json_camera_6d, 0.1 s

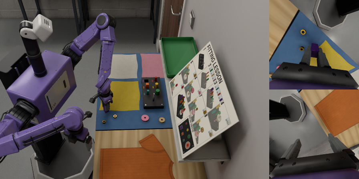R -255 251 1258, -2 66 75, 92 30 -23, 94. L -172 104 1633, -1 66 75, -53 -64 55, 24. Base. Camera 1367, 2 -66 -75
{"right": {"position": [-0.255, 0.251, 1.258], "rotation": [0.381, -0.690, 0.615, 0.924, 0.302, -0.233], "gripper": 0.094}, "left": {"position": [-0.172, 0.104, 1.633], "rotation": [-0.845, 0.393, -0.362, -0.535, -0.639, 0.553], "gripper": 0.024}, "base": [0.000, 0.000, 0.000]}

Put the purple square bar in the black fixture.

{"right": {"position": [-0.255, 0.251, 1.259], "rotation": [0.381, -0.690, 0.615, 0.924, 0.302, -0.233], "gripper": 0.094}, "left": {"position": [-0.152, 0.078, 1.638], "rotation": [-0.868, 0.364, -0.337, -0.496, -0.656, 0.569], "gripper": 0.000}, "base": [0.000, 0.000, 0.000]}
